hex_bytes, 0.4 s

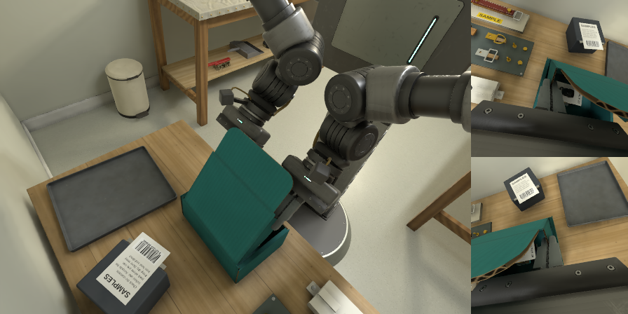R -1 469 388, -52 73 -44, -62 3 79, 2. L 116 471 251, -52 73 -45, -68 -3 73, 2. Base. Camera 1468, 6 75 65, 100 -8 0

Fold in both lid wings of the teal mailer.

8017F88037FE8097FADFD800800800800800800FFE800800800
